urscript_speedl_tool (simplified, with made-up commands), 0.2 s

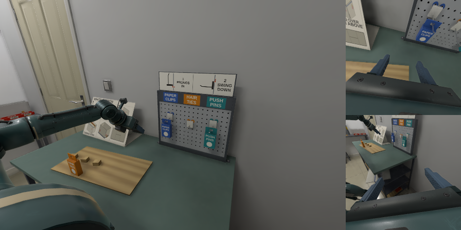R 454 278 -2, -37 28 88, 86 -26 45, 110. L -185 313 621, 29 71 64, 91 1 -42, 71. Base. Head 39 21. Camera 529, 0 36 93, 100 0 0

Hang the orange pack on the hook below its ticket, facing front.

right: speedl(in_tool([0.000, 0.000, 0.000, 0.00, 0.00, 0.00]), a=5)
right: rq_move(0)
left: speedl(in_tool([-0.152, -0.161, -0.079, -0.03, -0.01, -0.04]), a=5)
left: rq_move(89)
set_base([0.000, 0.000, 0.00])
set_head([0.00, 0.00])
